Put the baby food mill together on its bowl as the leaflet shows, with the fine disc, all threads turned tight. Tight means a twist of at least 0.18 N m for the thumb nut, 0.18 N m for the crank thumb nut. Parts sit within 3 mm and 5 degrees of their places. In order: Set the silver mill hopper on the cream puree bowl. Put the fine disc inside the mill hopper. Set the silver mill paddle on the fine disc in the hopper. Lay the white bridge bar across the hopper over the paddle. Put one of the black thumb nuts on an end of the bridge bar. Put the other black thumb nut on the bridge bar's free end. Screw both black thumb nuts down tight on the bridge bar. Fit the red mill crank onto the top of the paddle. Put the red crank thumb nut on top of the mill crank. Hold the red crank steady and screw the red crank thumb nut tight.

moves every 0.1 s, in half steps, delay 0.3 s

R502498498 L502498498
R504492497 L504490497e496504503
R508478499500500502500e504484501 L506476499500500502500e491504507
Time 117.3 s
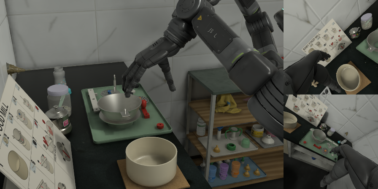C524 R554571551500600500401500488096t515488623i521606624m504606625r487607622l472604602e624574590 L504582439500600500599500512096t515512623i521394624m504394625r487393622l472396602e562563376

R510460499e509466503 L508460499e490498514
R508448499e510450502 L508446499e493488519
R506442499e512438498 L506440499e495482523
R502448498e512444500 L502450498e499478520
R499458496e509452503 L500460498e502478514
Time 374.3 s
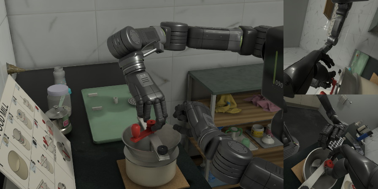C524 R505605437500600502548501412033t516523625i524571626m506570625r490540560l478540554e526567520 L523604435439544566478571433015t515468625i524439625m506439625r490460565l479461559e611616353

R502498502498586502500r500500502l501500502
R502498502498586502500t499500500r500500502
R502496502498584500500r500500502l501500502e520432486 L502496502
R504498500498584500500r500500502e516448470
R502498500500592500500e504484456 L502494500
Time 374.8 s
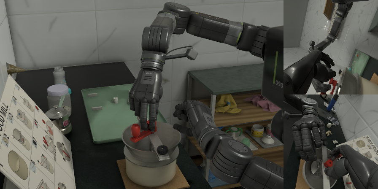C524 R505605437500600501465501406034t516522624i524571626m506571625r490540564l478540557e528555536 L523604435439544566478571433015t515468625i524439625m506439625r490460565l479461559e611616353

R502498500500604500500l500499501
R500496500500610500500 L500496502
R500498502500614500500e519476400
R502498502500618500500 L502496502
R504498502502618500500 L502496502
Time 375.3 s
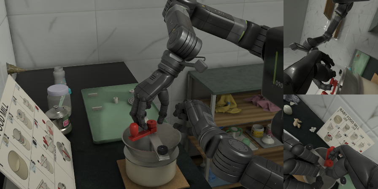C524 R505605437501600500411501455034t515522624i524571626m506571625r490540566l479539559e531545527 L523603435439544566478571433015t515468625i524439625m506439625r490460565l479461559e611616353

R504500502502616498500e513546400 L502496502
R502498502500614498500e511562408
R504502504500596498500 L500496504
R506500504502574498500
R506500504502552498500e524510454
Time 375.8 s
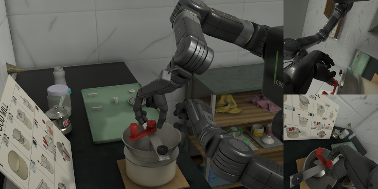C524 R505605437500600499423500563034t515522624i524571626m506571625r490540566l479539560e536545501 L523603435439544566478571433015t515468625i524439625m506439625r490460565l479461559e611615353

R504498502500534500500e522494466
R500496502500518500500 L502496502
hold
R502500504500500500500
hold
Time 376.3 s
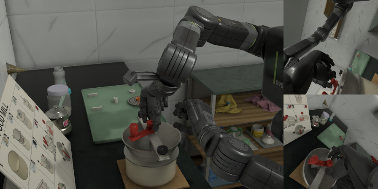C524 R505605437500600500465500594034t515522624i524571626m506571625r490540566l479539560e540552487 L523602435439544566478571433015t515468625i524439625m506439625r490460565l479461559e611615353

hold
R502496502500502500500t500503500i500496500m500497500
R502498502t500509500i500494500m500492500
R502498502500502500500t500508500i500494500m500495500
Ri499494500m500495500
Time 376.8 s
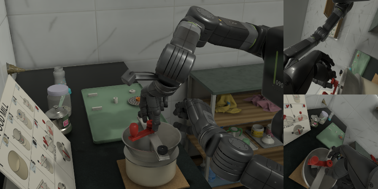C524 R505605437500600500467500595034t515522624i524571626m506571625r490540566l479539560e540552486 L523602435439544566478571433015t515468625i524439625m506439625r490460565l479461559e611615353

Rt501500500i499497500
Rt501507498i499496499m500496499r500500499l500500499
Rt502517495i499493498m500493497r500500497l501500497
R502498504498496500500t502522493i499491497m500491496
R502500504500474500500r500500497l501501497
